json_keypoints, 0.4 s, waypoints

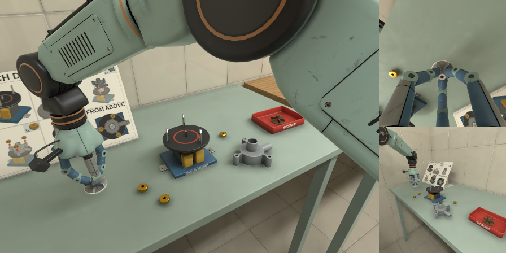R 339 516 75, 0 -1 -100, 81 59 0, 11, tips 0 -14 145, 11 6 145, -12 6 145. Camera -51 311 422, 86 -6 -51, -10 -99 -5
{"arm": {"points": [338.8, 516.4, 195.4, 326.6, 506.5, 75.4, 351.6, 524.9, 75.4], "thumb": [0.0, -14.5, 145.1], "index": [11.3, 5.9, 145.2], "middle": [-11.8, 6.2, 144.9]}}

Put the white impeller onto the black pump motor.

{"arm": {"points": [373.0, 455.2, 267.6, 363.7, 450.6, 147.7, 382.3, 457.9, 147.6], "thumb": [0.0, -4.2, 140.0], "index": [-2.9, -1.6, 136.8], "middle": [1.2, -0.8, 137.0]}}
